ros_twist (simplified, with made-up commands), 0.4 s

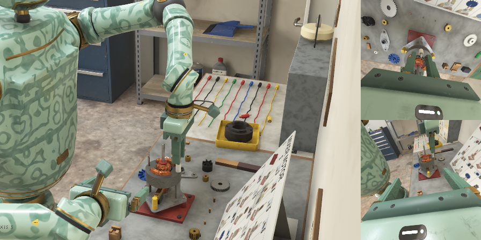R 433 -223 211, -4 95 -30, 100 4 0, 110. L 490 12 167, 0 -1 -100, 1 -100 1, 26. Base. Camera 818 -995 823, -27 84 -46, 95 32 2

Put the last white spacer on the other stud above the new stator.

right_twist: {linear: {x: 0.000, y: 0.000, z: 0.000}, angular: {x: 0.00, y: 0.00, z: 0.00}}
right_gripper: {position: 0.110}
left_twist: {linear: {x: -0.035, y: 0.066, z: 0.132}, angular: {x: 0.00, y: 0.00, z: -0.37}}
left_gripper: {position: 0.026}
cmd_vel: {linear: {x: 0.000, y: 0.000}, angular: {z: 0.000}}
